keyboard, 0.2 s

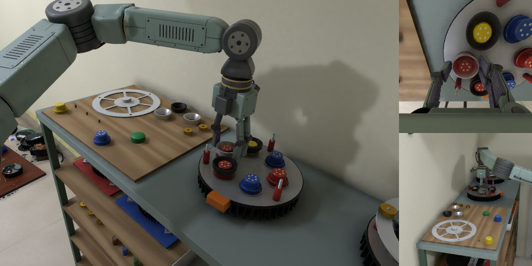R 91 357 562, 0 100 0, 73 0 -69, 59. Base. Camera 433, 3 50 86, 100 -7 0

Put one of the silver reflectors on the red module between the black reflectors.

> z5
